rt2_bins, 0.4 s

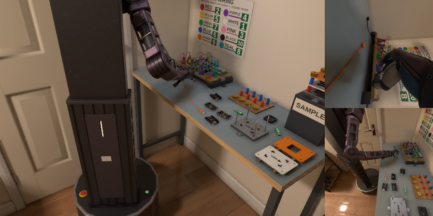R 202 -461 858, 35 -65 -68, 94 20 29, 12, tips 14 22 90, 14 57 91, 6 37 62, -9 34 55, -18 33 49. Base. Camera -1058 -228 1446, 85 -4 -53, -4 -100 1

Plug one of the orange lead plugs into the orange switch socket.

0 151 138 127 108 141 205 219 128 128 128 128 128 128 128 128 128 128 128 128 128 128 128 128 128 128
